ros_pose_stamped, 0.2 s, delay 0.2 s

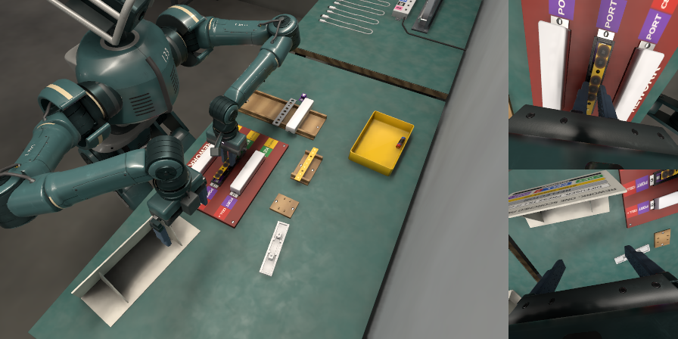R 460 -269 994, 0 0 -100, 0 100 0, 110. L 337 30 807, -1 0 -100, -100 -9 1, 17. Base. Camera 810 -506 1682, -35 50 -79, 83 56 -1
right_pose: {position: {x: 0.4595, y: -0.2688, z: 0.9944}, orientation: {x: 0.000, y: -1.000, z: 0.000, w: 0.000}}
right_gripper: {position: 0.1100}
left_pose: {position: {x: 0.3373, y: 0.0304, z: 0.8073}, orientation: {x: 0.738, y: -0.675, z: -0.003, w: 0.002}}
left_gripper: {position: 0.0172}
base: {forward: 0.0000, left: 0.0000, turn_left: 0.000}

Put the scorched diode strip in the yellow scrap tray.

right_pose: {position: {x: 0.4595, y: -0.2688, z: 0.9945}, orientation: {x: 0.000, y: -1.000, z: 0.000, w: 0.000}}
left_pose: {position: {x: 0.3647, y: 0.0591, z: 0.8348}, orientation: {x: 0.735, y: -0.678, z: 0.014, w: -0.015}}
left_gripper: {position: 0.0125}
